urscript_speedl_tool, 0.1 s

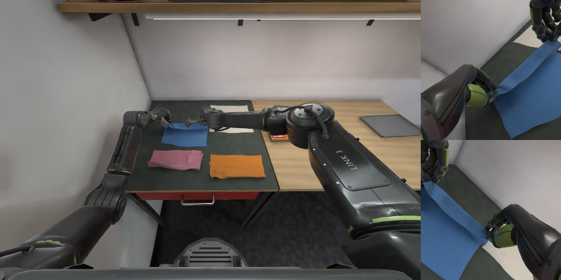R -32 517 567, -7 95 29, -23 -30 92, 0, tips 15 43 123, 22 55 125, 4 53 124, -12 49 122, -28 52 110. L -223 518 564, 7 96 28, -24 29 -93, 0, tips 16 -44 122, 21 -59 125, 4 -57 124, -13 -55 122, -28 -56 109. Base. Head 0 49. Camera 1414, 0 75 66, 100 0 0

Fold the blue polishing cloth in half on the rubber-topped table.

speedl(in_tool([-0.022, 0.091, 0.018, -0.18, 0.02, 0.00]), a=5) # right
rq_move(255) # right
set_thumb([0.000, 0.000, 0.000]) # right
set_index([0.000, 0.000, 0.000]) # right
set_middle([0.000, 0.000, 0.000]) # right
set_ring([0.000, 0.000, 0.000]) # right
set_little([0.000, 0.000, 0.000]) # right
speedl(in_tool([-0.027, -0.088, 0.017, 0.18, -0.03, -0.03]), a=5) # left
rq_move(255) # left
set_thumb([0.000, 0.000, 0.000]) # left
set_index([0.000, 0.000, 0.000]) # left
set_middle([0.000, 0.000, 0.000]) # left
set_ring([0.000, 0.000, 0.000]) # left
set_little([0.000, 0.000, 0.000]) # left
set_base([0.000, 0.000, 0.00])
set_head([0.00, 0.00])
